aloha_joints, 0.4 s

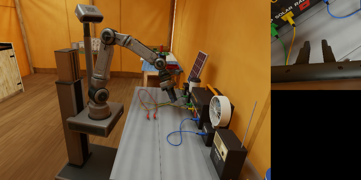R joints -52 10 -55 113 -6 34 24, 560 -33 103, 44 -21 -87, -35 -93 4, 25. Torso joints 332. Base. Camera 549 -934 511, -22 90 -37, 97 25 2
[-0.906, 0.170, -0.963, 1.978, -0.113, 0.595, 0.413, 0.23, 0.332, 0.000, 0.000, 0.000]

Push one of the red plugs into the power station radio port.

[-1.148, 0.137, -1.152, 2.038, -0.381, 0.712, 0.923, 0.23, 0.332, 0.000, 0.000, 0.000]
